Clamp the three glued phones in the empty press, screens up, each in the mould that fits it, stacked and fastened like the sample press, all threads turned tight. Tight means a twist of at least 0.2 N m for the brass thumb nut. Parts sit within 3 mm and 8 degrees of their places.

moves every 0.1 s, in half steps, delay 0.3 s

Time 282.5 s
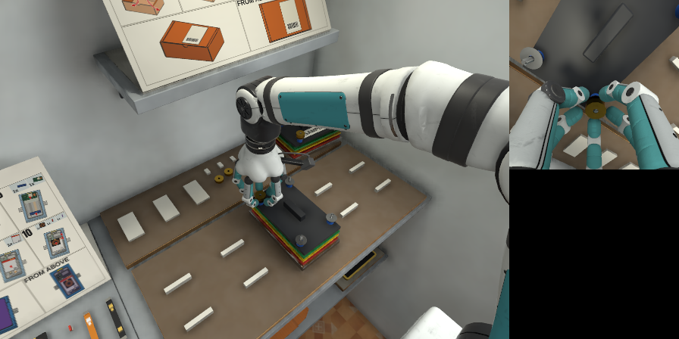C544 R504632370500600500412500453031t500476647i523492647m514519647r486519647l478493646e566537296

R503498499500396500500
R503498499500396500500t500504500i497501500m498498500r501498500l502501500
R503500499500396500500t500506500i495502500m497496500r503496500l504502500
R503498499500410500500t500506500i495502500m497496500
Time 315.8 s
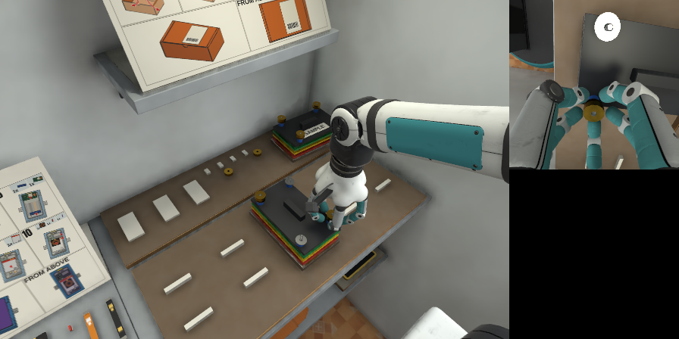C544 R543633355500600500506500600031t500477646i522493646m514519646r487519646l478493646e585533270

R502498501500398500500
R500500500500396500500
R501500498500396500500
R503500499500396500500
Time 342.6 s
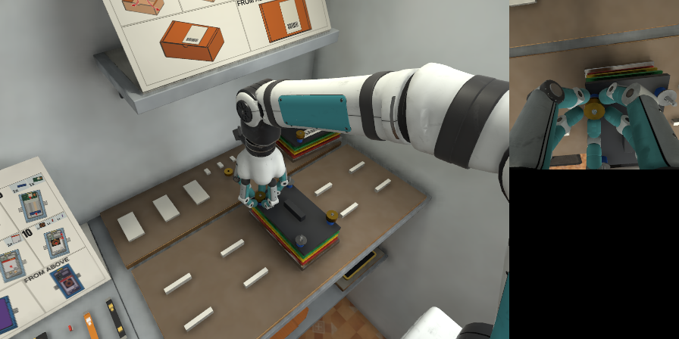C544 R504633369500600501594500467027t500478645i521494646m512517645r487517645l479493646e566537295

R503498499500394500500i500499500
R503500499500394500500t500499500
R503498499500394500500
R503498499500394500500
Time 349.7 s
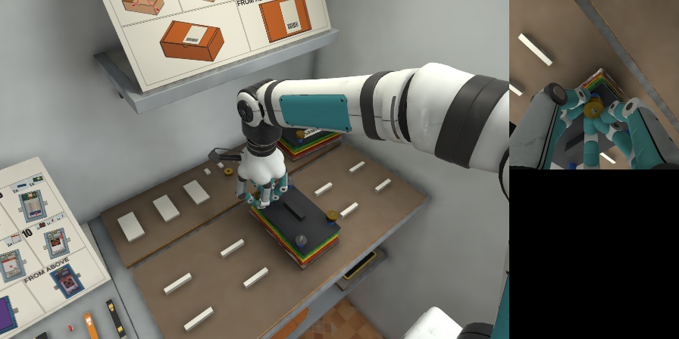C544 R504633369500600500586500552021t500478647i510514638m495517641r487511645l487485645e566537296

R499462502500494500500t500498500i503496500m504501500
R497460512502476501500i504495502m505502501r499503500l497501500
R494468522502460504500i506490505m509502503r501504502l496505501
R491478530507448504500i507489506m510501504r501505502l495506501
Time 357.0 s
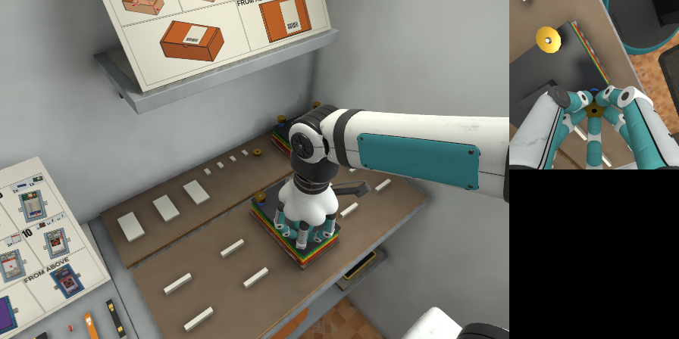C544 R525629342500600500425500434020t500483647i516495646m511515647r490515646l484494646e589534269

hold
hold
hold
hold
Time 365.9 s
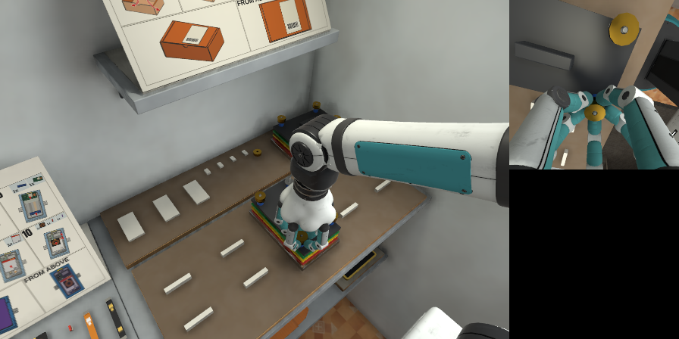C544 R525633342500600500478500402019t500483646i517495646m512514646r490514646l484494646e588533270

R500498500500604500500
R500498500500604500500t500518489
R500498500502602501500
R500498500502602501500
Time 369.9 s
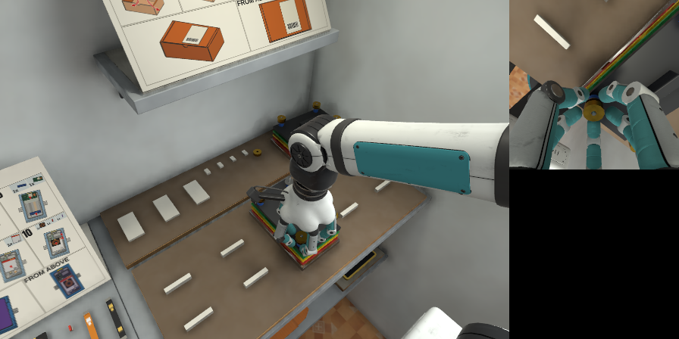C544 R525633342500600501579500562031t500476647i522493646m514519647r486519646l477492647e588533270

R503500499500396500500
R503498499500396500500
R502498501500396500500
R502498501500396500500
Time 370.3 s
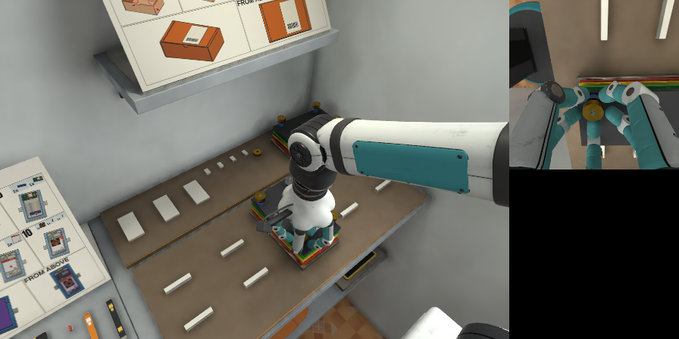C544 R525633342500600500523500597031t500476647i522493646m514519647r486519646l477492647e587533271

R502498501500398500500
R502500501500398500500
R502500501500396500500
R503500499498396499500
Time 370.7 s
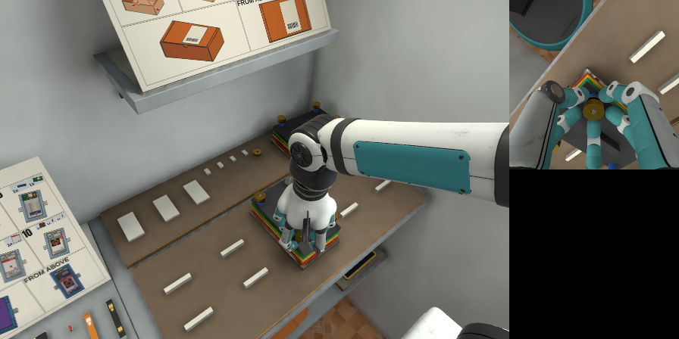C544 R525633342500600500440500580031t500476647i522493646m514519647r486519646l477492647e588533270

R503498499500396500500
R500498500500396500500
R500498500500398500500
R502500501500398500500
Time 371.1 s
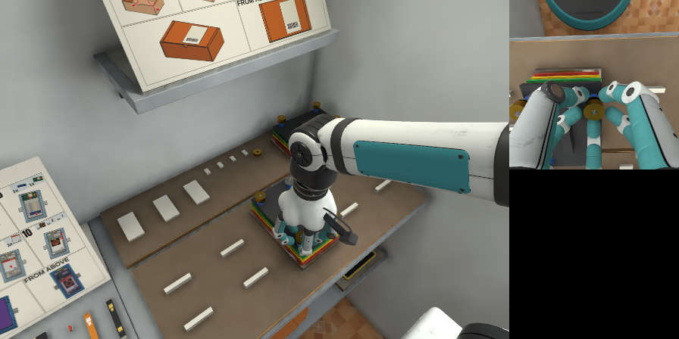C544 R525633342500600500401500514031t500476647i522493646m514519647r486519646l477492647e588533270

R502500501500396500500
R503498499500396500500
R503498499500396500500
R502500501500396500500
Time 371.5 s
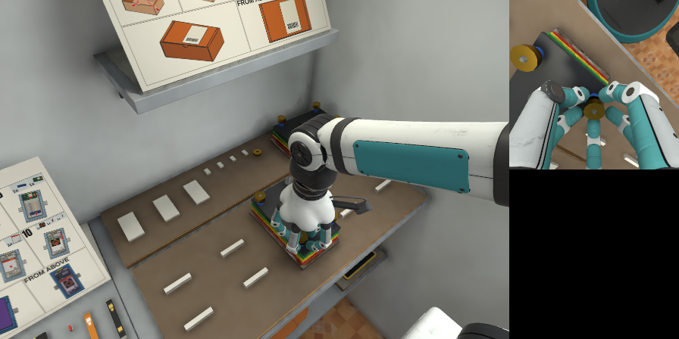C544 R525633342500600500414500449031t500476647i522493646m514519647r486519646l477492647e587533271

R502500501500396500500
R502498501500398500500t500504500i498501501m498497500r502499501l503501500
R503498499500398500500t500505500i496501501m497496500r503497501l505502500
R502498501500412500500t500506500i495502500m497496500l505502500
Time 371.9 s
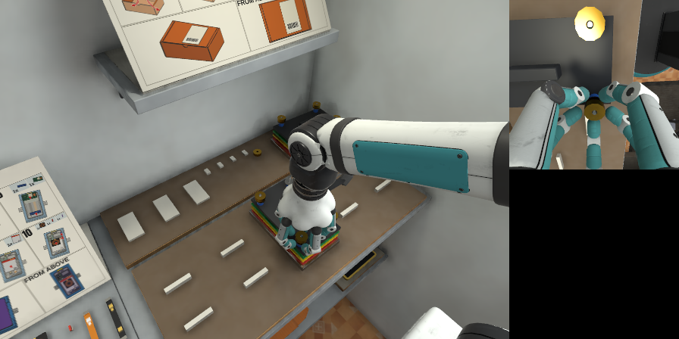C544 R525633342500600500485500401031t500476647i522493646m514519647r486519646l477492647e587533271

R502500501502452501500t500506500i494502500m497495500r503495500l506502500
Rt500506499i494502499m499499499r504495499l506502499
Rt500503499i496501498m497496498r502497498l504501498
Rt500509495i486504492m491488492r508489492l513505492
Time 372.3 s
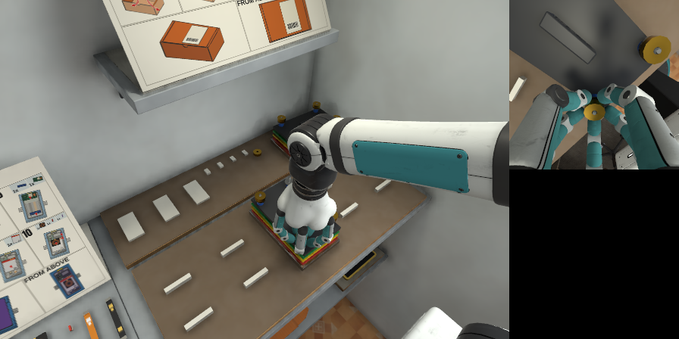C544 R525633342501600500541500409023t500482647i519494647m511516647r488517647l481494647e587533271

Rt500513492i480506488m487482488r512484488l519506488
R503498499500516500500m488483488
R503498499499556502500
R503498499499588502500i482505489
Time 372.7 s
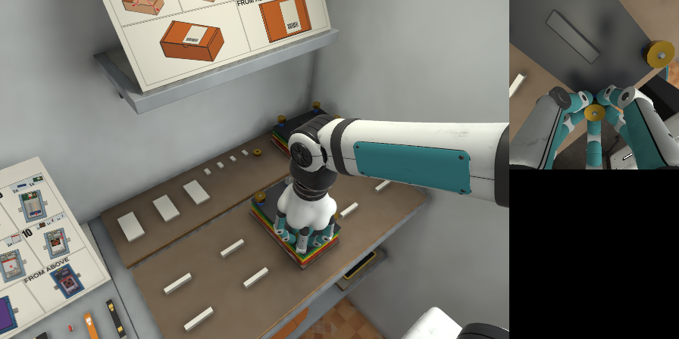C544 R525633342500600501543501410019t500484647i517495647m511515647r489515647l483495647e588533270

R500498500500602500500t500514492i480506488m487483488r512484489l520506488
R500498500500604500500t500516490i477507485m485481485r514482486l522507485
R500498500500604500500t500518489i475508483m483479483r515480484l525508483
R500498500499604502500l524507484
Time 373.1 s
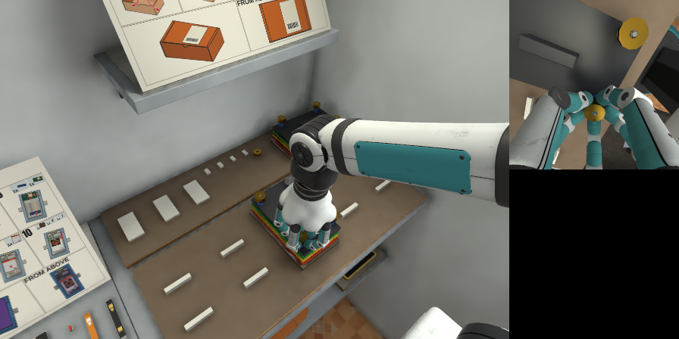C544 R525633342500600500498500400019t500484647i517495647m511514647r489515646l483495647e588533270

R500498500499604502500
R500498500500604500500m483480483
R500498500500604500500
R500498500502602501500
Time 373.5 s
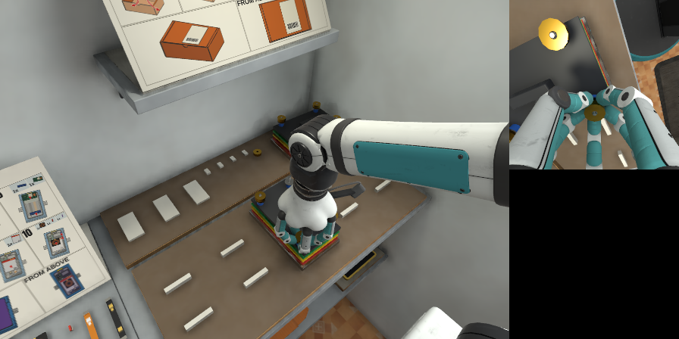C544 R525633342500600500421500438018t500484646i517495647m511514647r490514646l483495646e588533271

R500498500502602501500
R499498502499604502500
R499498502499604502500
R499498502500604500500
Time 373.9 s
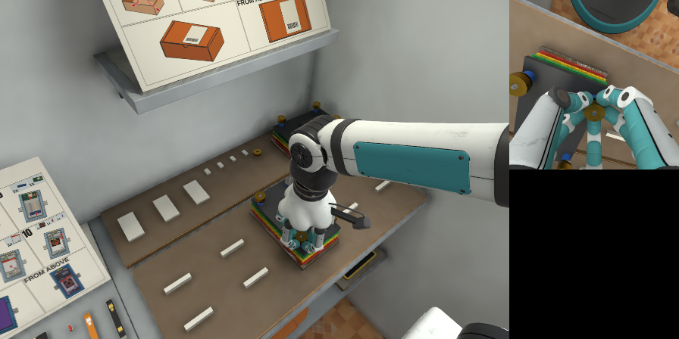C544 R525633341500600500401500510018t500484646i517495647m511514647r489514646l483495646e588533270

R499498502502604501500
R499498502502604501500
R501498503502604501500r516481485l525506484
R501498503500604500500
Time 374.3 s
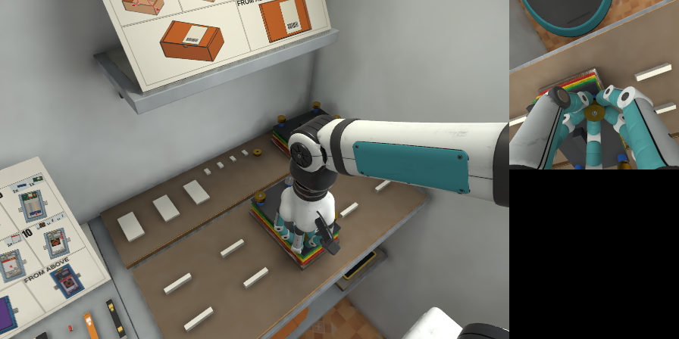C544 R525633341501600500430501571018t500484646i517495647m511514646r489514646l483495646e587533271

R501498503499604502500
R501498503502604501500
R501498503502602501500
R501498503500602500500
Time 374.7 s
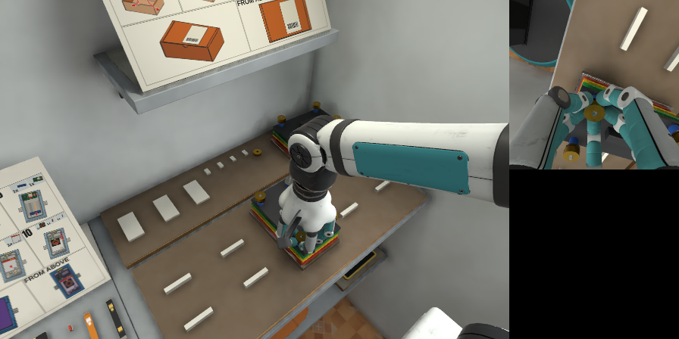C544 R525633341501600500500500600018t500484646i517495647m511514646r489514646l483494646e587533271

R501498503500604500500
R501498503502604501500
R502498501502604501500
R503498502500604500500
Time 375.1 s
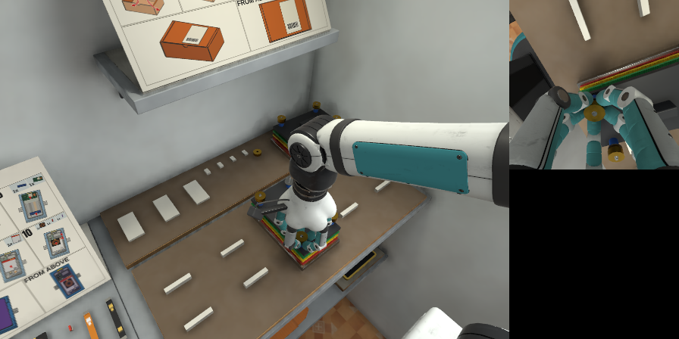C544 R525633341500600500570500571018t500484646i517495646m511514647r489514646l484494646e587533271

R503498502500604500500t500513492i481506488m487485488r512485489l519506488
R502498501500604500500t500505498i493502497m495495497r504495497l507502497
R502498501502598501500t500499500i501500500m500501500r500501500l499500500
R502498501500564500500
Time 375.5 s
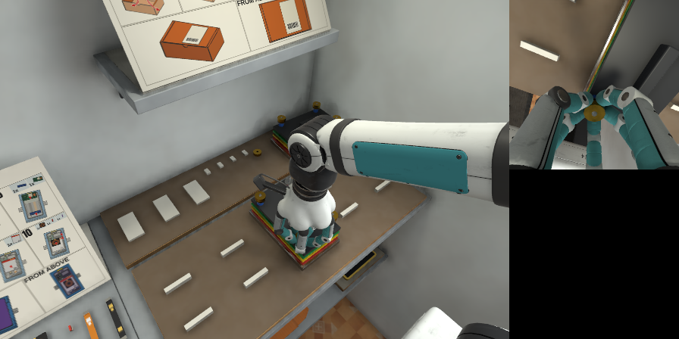C544 R525633341500600500600500501018t500484646i517495646m511514647r489514646l484494646e587533271

R503500499500524500500t500499500m500500499r500500499
Ri500500499m500500499r500500499l500499499
Rt500497499i502499499m501502499r498502499l498498499
R502498501500500500500t500494500i505498500m503504500r497504500l495498500
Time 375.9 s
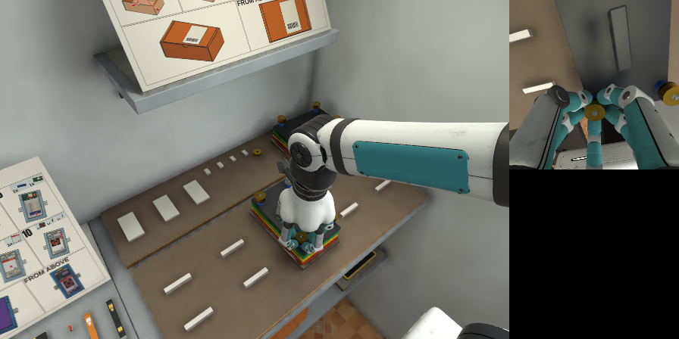C544 R525633342500600500584500446023t500482647i519494647m512516647r489516647l481494647e587533271

R502498501t500494499i505498500m502504500
Rt500497500i502499500m501502500r499501500l498500500
R503500499500480500500
R503500499500440500500
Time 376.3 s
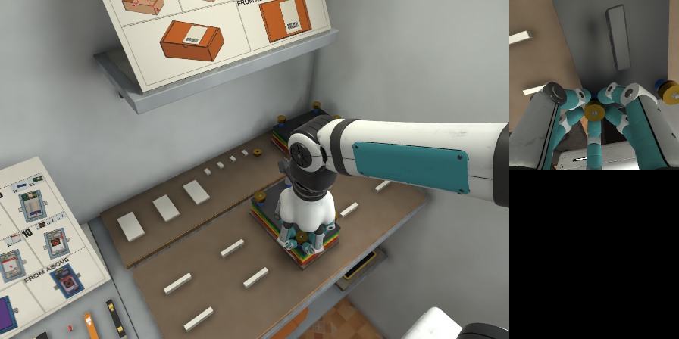C544 R525633342500600500584500446029t500478647i522493646m514518646r487519646l479492646e587533271

R502498501500408500500
R502498501500398500500
R502500501500398500500
R502500501500396500500
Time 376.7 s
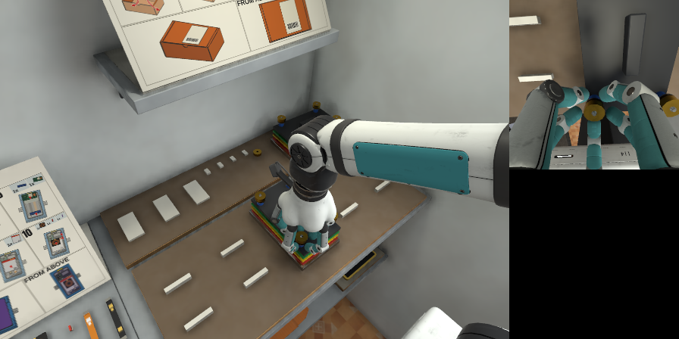C544 R525633341500600500596500473032t500476646i523493646m514519646r486519646l477492646e588533271

R502498501500396500500
R503498499498396499500
R503500499498398499500
R502500501500398500500
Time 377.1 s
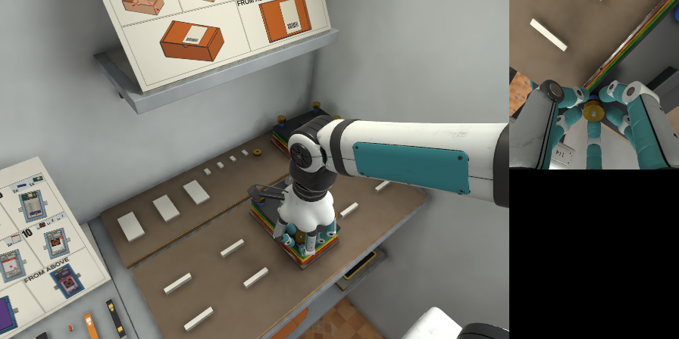C544 R525633342500600501582500557032t500476646i523493646m514519646r486519646l477492646e588533270

R502498501500396500500
R502498501500396500500
R502500501500396500500
R502500501500396500500
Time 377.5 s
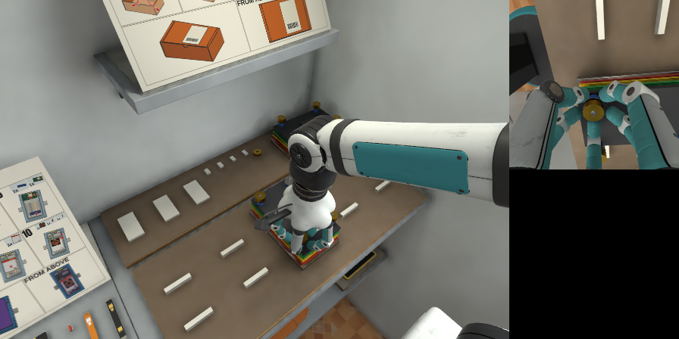C544 R525633342500600500529500596032t500476646i523493646m514519646r486519646l477492646e587533271

R503498499498398499500
R503498499498398499500
R502500501500396500500
R502500501500396500500
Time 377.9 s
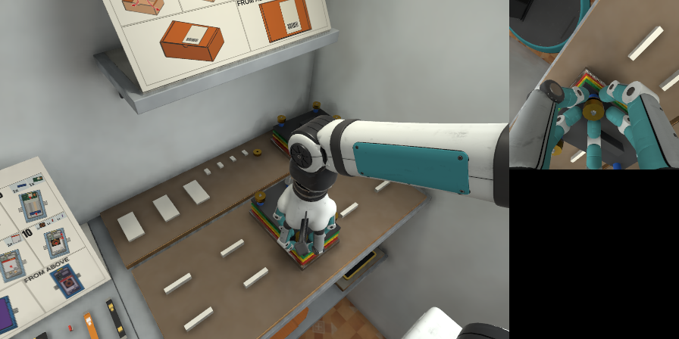C544 R525633342500600500445500583032t500476646i523493646m514519646r486519646l477492646e587533271

R502498501500396500500
R500498500500398500500
R500498500500398500500
R503500499500396500500
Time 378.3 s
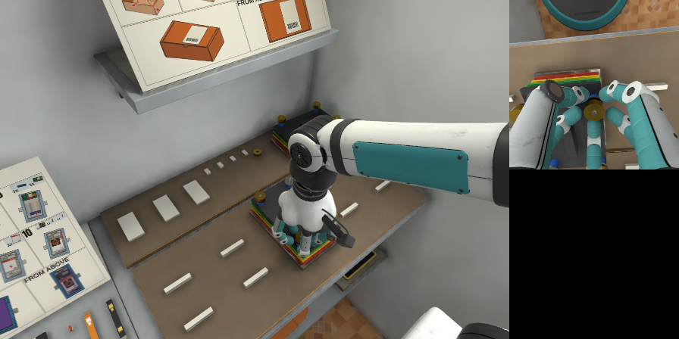C544 R525633342500600500404500529032t500476646i523493646m514519646r486519646l477492646e587533271

R503500499500396500500
R502498501500396500500
R502498501500396500500
R503500499500398500500
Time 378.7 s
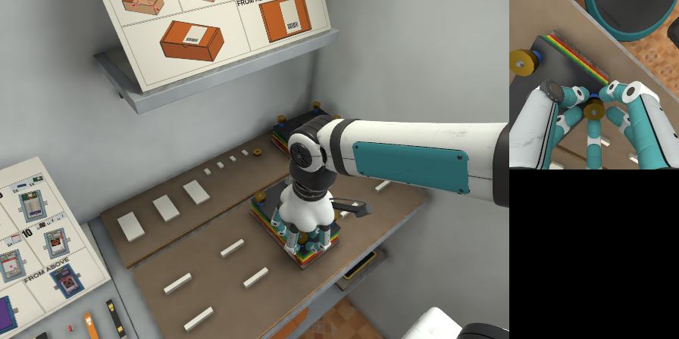C544 R525633342500600500411500454032t500476646i523493646m514519646r486519646l477492646e587533271

R503500499500398500500
R502498501500396500500t500501500i498501500m499499500l501501500
R502498501500396500500t500504500i496501500m497496500r502497500l504502500
R502500501500404500500t500504500i496501500
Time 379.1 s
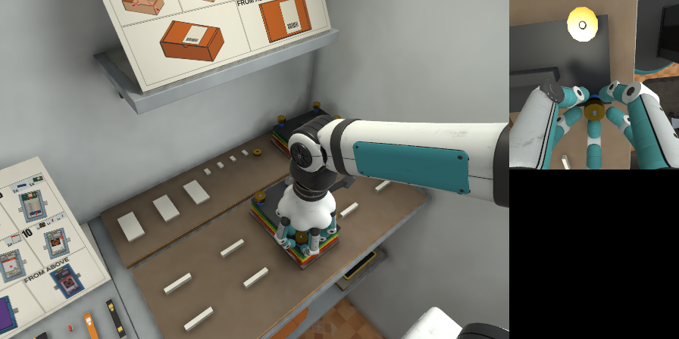C544 R525633341500600500469500405032t500476646i523493646m514519646r486519646l477492646e587533271

R502500501500440500500t500504500i495501500m497496500r502497500l504502500
Rt500504500i495502500m497496500r503497500l505501500
Rt500504500i495502500m500499500r503497500l505501500
R503498499500500500500i500500499m501500499r500501500l501500500
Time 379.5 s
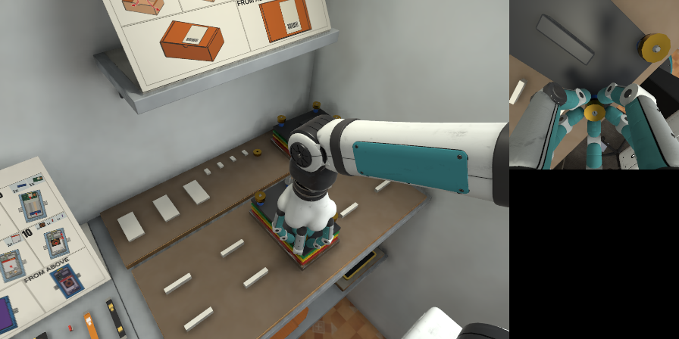C544 R525633342500600500539500408025t500480646i519493647m512517647r488517646l481494646e587533271

Rt500506497i490503494m494491494r506492495l509503495
R503500499500508500500t500511493i482506489m488484489r511485490l517506489
R502500501500544500500t500512493i481507489m488484490r511485490l518506489
R502498501500582500500
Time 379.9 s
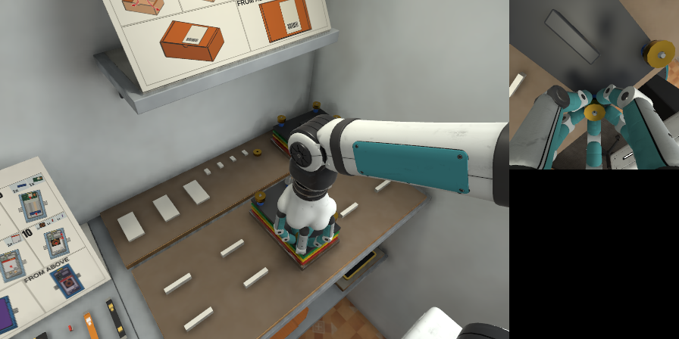C544 R525633342500600500543500410022t500482647i518494647m511516646r488516647l483494647e587533271

R502498501500600500500t500512493i482508489m488485489r511486489l518505489
R502498501502602501500t500514491i479509486m486482486r513483487l522505486
R500498500502604501500t500516490i477510484m484480484r515481485l524506484
R500498500500604500500
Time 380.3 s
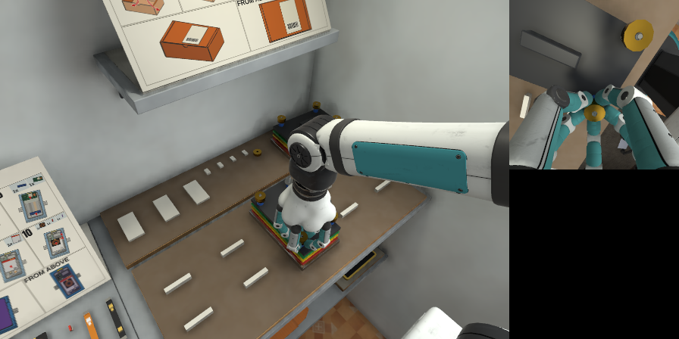C544 R525634342500600500493500400019t500483646i516493646m511514646r489514646l483496646e587533271

R500498500499604502500
R500498500499604502500i477511484
R500498500500604500500
R500498500500602500500
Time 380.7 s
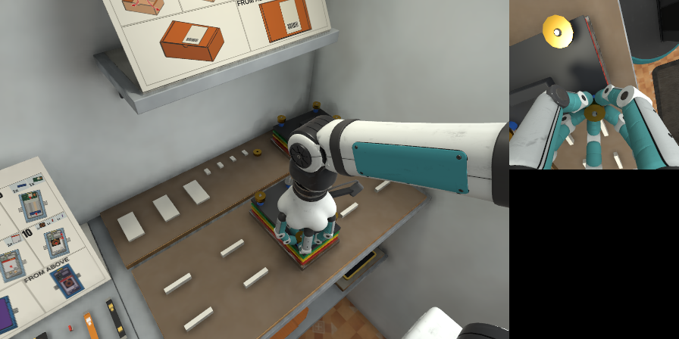C544 R525634342500600500425500434019t500483646i516493646m511514646r489514646l484495646e587533271

R500498500500602500500
R500498500500604500500
R500498500500604500500i477512484m484481485r515482485l524505484
R500498500502604501500
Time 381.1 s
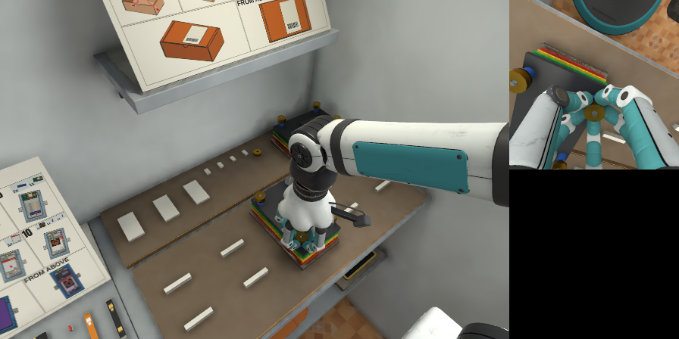C544 R525634342500600500400500505019t500483646i516493646m511514646r489514646l484495646e587533271

R499498502502604501500
R499498502500604500500
R499498502500604500500
R501498503500604500500
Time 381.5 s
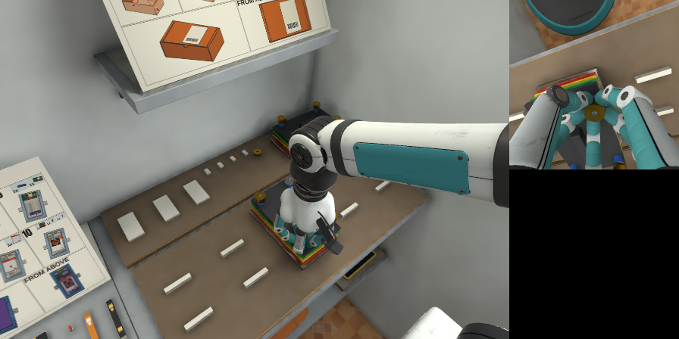C544 R525634341500600500426500567019t500483646i516494646m510514646r489514646l484495646e587533271

R501498503502602501500
R501498503502602501500
R501498503500604500500
R501498503499604502500
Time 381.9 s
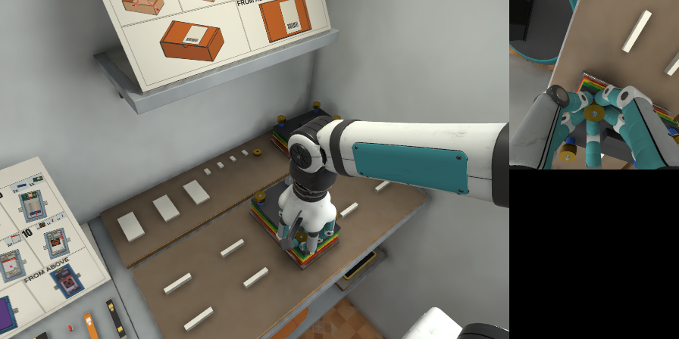C544 R525634341500600500494500600019t500483646i516494646m510514646r489514646l484495646e587533271

R501498503500604500500
R502498501500604500500i478512484r517483485l524505484
R502498501502604501500
R502498501502604501500
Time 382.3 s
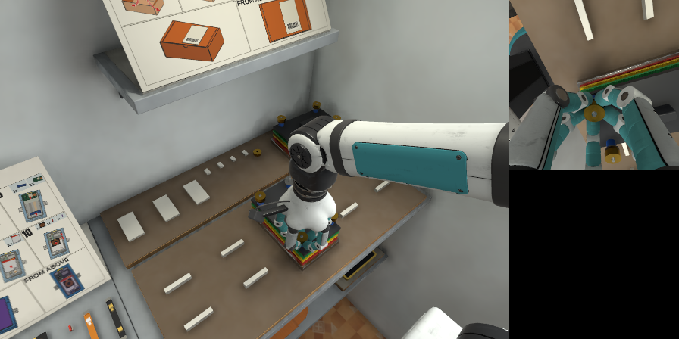C544 R525634341500600500566500575019t500483646i516494646m510514646r488514646l484495646e587533271

R502498501500602500500t500514491i480510486m486483487r515485487l522504486
R502498501500602500500t500507497i490505495m493492495r507493495l510502495
R502498501500604500500t500499500i499500500m500499500r500499500l500500501
R502498501500578500500i501500500m501500500r499500500l499500500
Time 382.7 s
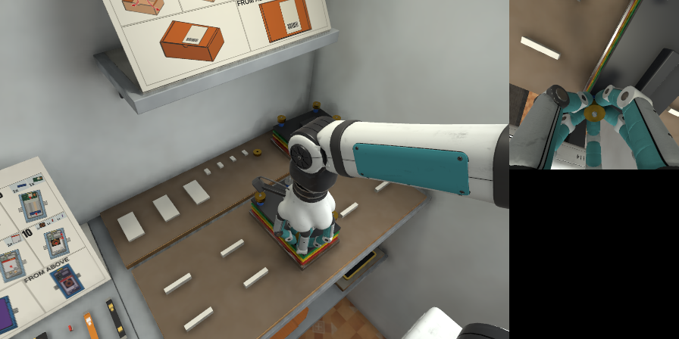C544 R525634341500600500600500507019t500483646i516494646m510514646r489514646l484495646e587533271

R502500501500536500500m500500499
Rt500500499i501500499m500501499r500500499l500499499
Rt500498499i502500499m500501499r499501499l499499499
Rt500496499i503500499m501503499r498502499l498498499
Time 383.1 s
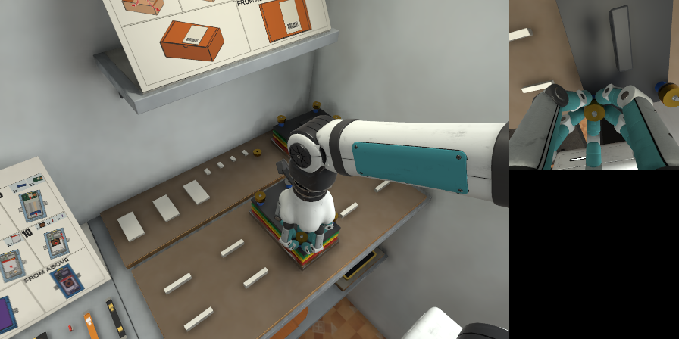C544 R525634342500600500585500447023t500482646i518493647m512516647r487516647l482495647e587533271

Rt500497501i503500500m501503500r498503500l497498500
R503498499499472502500i502500500m501502500r499501500l498499500
R503498499499430502500t500499501i502500501m501501501r500501501
R503500499500404500500l499500501
